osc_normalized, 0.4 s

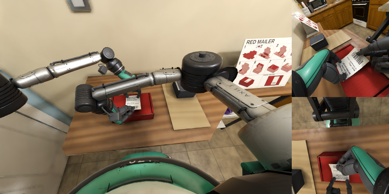R 337 32 919, 58 -64 -50, -48 23 -84, 0, tips 16 39 124, 17 49 125, 6 45 63, -10 43 56, -22 42 51. L 426 30 911, -32 5 -94, 14 99 0, 25, tips 15 -19 124, 15 -75 126, 6 -44 74, -10 -40 66, -22 -39 60. Base. Head -6 49. Camera 113 -7 1328, 58 -6 -81, -10 -100 1

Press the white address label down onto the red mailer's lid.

[0.000, 0.000, 0.000, 0.000, 0.000, 0.000, 1.00, 0.000, 0.000, 0.000, 0.000, 0.000, 0.000, 0.000, 0.000, 0.000, 0.000, 0.000, 0.000, 0.000, 0.000, 0.000, 0.000, 0.002, -0.036, 0.000, 0.000, 0.000, 0.47, 0.000, 0.000, 0.000, 0.000, 0.000, 0.000, 0.000, 0.000, 0.000, 0.000, 0.000, 0.000, 0.000, 0.000, 0.000, 0.000, 0.000, 0.000, 0.000, 0.000]
